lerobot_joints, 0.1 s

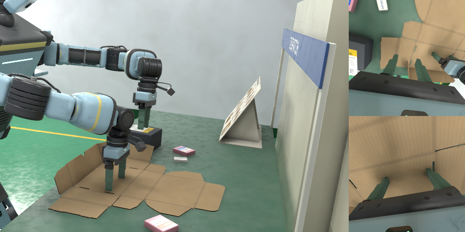R joints 109 14 -103 78 -93 74 -115, 537 -48 15, 0 0 -100, 0 -100 0, 99. L joints 112 36 -85 90 92 -88 53, 551 168 147, 0 -12 -99, 0 -99 12, 46. Torso joints 418. Base. Camera 962 -1236 552, -20 95 -24, 97 23 9
{"right_j1.pos": 108.8, "right_j2.pos": 14.0, "right_j3.pos": -103.0, "right_j4.pos": 77.8, "right_j5.pos": -93.4, "right_j6.pos": 74.4, "right_j7.pos": -114.8, "right_grip.pos": 90, "left_j1.pos": 112.2, "left_j2.pos": 35.7, "left_j3.pos": -84.9, "left_j4.pos": 89.5, "left_j5.pos": 91.5, "left_j6.pos": -87.6, "left_j7.pos": 53.4, "left_grip.pos": 42, "t1.pos": 418.0, "forward.pos": 0.0, "left.pos": 0.0, "turn_left.pos": 0.0}

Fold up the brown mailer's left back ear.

{"right_j1.pos": 107.5, "right_j2.pos": 13.6, "right_j3.pos": -103.6, "right_j4.pos": 76.7, "right_j5.pos": -94.0, "right_j6.pos": 73.3, "right_j7.pos": -115.4, "right_grip.pos": 91, "left_j1.pos": 112.8, "left_j2.pos": 27.3, "left_j3.pos": -88.9, "left_j4.pos": 73.6, "left_j5.pos": 88.1, "left_j6.pos": -89.4, "left_j7.pos": 46.1, "left_grip.pos": 54, "t1.pos": 417.2, "forward.pos": 0.0, "left.pos": -0.1, "turn_left.pos": 0.0}
